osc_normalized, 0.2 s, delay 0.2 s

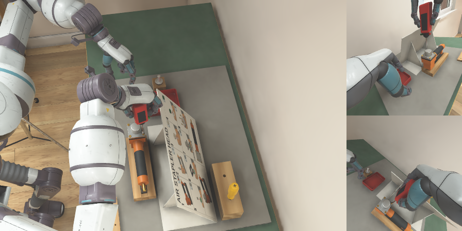R 596 107 315, 0 2 -100, 91 42 1, 35, tips 22 29 153, 29 85 154, 5 85 154. L 505 312 190, 7 -33 -94, -95 27 -17, 37, tips 22 -19 153, 22 -97 154, 8 -54 93. Base. Camera 713 -569 1465, -1 50 -87, 100 4 2

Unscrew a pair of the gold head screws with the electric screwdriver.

[0.006, 0.060, 0.067, 0.000, 0.000, 0.000, 0.65, 0.000, 0.000, 0.000, 0.000, 0.000, 0.000, 0.000, 0.000, 0.000, 0.000, 0.000, 0.000, 0.000, 0.000, 0.000, 0.38, 0.000, 0.000, 0.000, 0.000, 0.000, 0.000, 0.000, 0.000, 0.000, 0.000, 0.000, 0.000]
